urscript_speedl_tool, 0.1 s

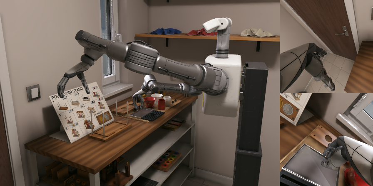R -11 649 1892, 8 100 -5, -84 10 54, 16, tips 16 34 134, 25 67 135, 6 67 135, -11 43 71. L -304 335 1193, 0 100 0, 90 0 43, 104, tips 9 10 133, 25 -112 135, 7 -113 135, -11 -113 131. Base. Camera 1564, 0 27 96, 100 1 0

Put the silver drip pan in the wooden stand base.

speedl(in_tool([0.006, 0.058, -0.009, 0.13, 0.02, 0.00]), a=5) # right
rq_move(214) # right
set_thumb([0.000, 0.000, 0.000]) # right
set_index([0.000, 0.000, 0.000]) # right
set_middle([0.000, 0.000, 0.000]) # right
set_ring([0.000, 0.000, 0.000]) # right
speedl(in_tool([0.000, 0.000, 0.000, 0.00, 0.00, 0.00]), a=5) # left
rq_move(0) # left
set_thumb([0.000, 0.000, 0.000]) # left
set_index([0.000, 0.000, 0.000]) # left
set_middle([0.000, 0.000, 0.000]) # left
set_ring([0.000, 0.000, 0.000]) # left
set_base([0.000, 0.000, 0.00])
